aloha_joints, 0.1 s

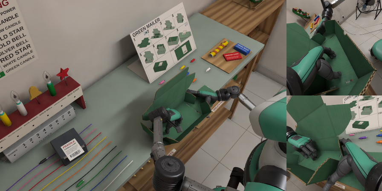R joints -10 15 27 108 89 -59 -8, 445 -281 22, 26 84 -48, 96 -19 19, 96, tips 15 -36 106, 20 131 106, 4 130 108, -13 131 105, -31 125 83. L joints 97 7 -109 69 -52 46 121, 483 -127 17, 1 -1 -100, 22 98 0, 57, tips 15 -11 124, 23 -83 126, 7 -82 125, -10 -40 66, -22 -39 59. Torso joints 221. Base. Camera 221 587 1142, 33 -55 -76, -86 -51 0
[1.685, 0.129, -1.909, 1.210, -0.905, 0.800, 2.106, 0.59, 0.015, -0.011, 0.124, 0.023, -0.083, 0.126, 0.007, -0.082, 0.125, -0.010, -0.040, 0.066, -0.022, -0.039, 0.059, -0.170, 0.270, 0.474, 1.893, 1.548, -1.027, -0.140, 1.00, 0.015, -0.036, 0.106, 0.020, 0.131, 0.106, 0.004, 0.130, 0.108, -0.013, 0.131, 0.105, -0.031, 0.125, 0.083, 0.221, 0.000, 0.000, 0.000]

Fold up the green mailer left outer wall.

[1.660, 0.114, -1.918, 1.179, -0.910, 0.803, 2.087, 0.55, 0.012, -0.017, 0.124, 0.024, -0.083, 0.126, 0.006, -0.085, 0.126, -0.010, -0.040, 0.066, -0.022, -0.039, 0.060, -0.192, 0.213, 0.467, 1.933, 1.513, -0.958, -0.124, 1.00, 0.015, -0.037, 0.106, 0.021, 0.128, 0.108, 0.004, 0.130, 0.108, -0.013, 0.131, 0.105, -0.031, 0.125, 0.084, 0.220, 0.000, 0.000, 0.000]
